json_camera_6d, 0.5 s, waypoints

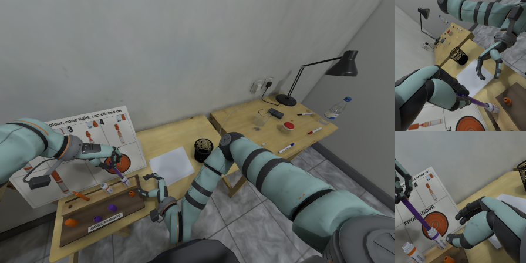R -202 196 495, -96 -5 27, 22 -71 67, 31, tips 13 18 104, 18 61 105, 3 61 105. L -276 111 428, -7 67 74, -85 35 -40, 4, tips 12 -29 105, 18 -43 106, 3 -47 105. Base. Camera 614, 7 -67 -74
{"right": {"position": [-0.202, 0.196, 0.495], "rotation": [-0.163, -0.701, -0.694, 0.224, -0.712, 0.666], "gripper": 0.031, "thumb": [0.013, 0.018, 0.104], "index": [0.018, 0.061, 0.105], "middle": [0.003, 0.061, 0.105]}, "left": {"position": [-0.276, 0.111, 0.428], "rotation": [0.523, 0.653, -0.548, -0.850, 0.345, -0.399], "gripper": 0.004, "thumb": [0.012, -0.029, 0.105], "index": [0.018, -0.043, 0.106], "middle": [0.003, -0.047, 0.105]}, "base": [0.000, 0.000, 0.000]}

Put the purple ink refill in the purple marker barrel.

{"right": {"position": [-0.202, 0.196, 0.496], "rotation": [-0.163, -0.701, -0.694, 0.224, -0.711, 0.666], "gripper": 0.031, "thumb": [0.013, 0.017, 0.104], "index": [0.018, 0.061, 0.105], "middle": [0.004, 0.061, 0.105]}, "left": {"position": [-0.277, 0.130, 0.448], "rotation": [0.523, 0.653, -0.548, -0.850, 0.345, -0.399], "gripper": 0.000, "thumb": [0.013, -0.033, 0.104], "index": [0.018, -0.043, 0.105], "middle": [0.003, -0.046, 0.105]}, "base": [0.000, 0.000, 0.000]}
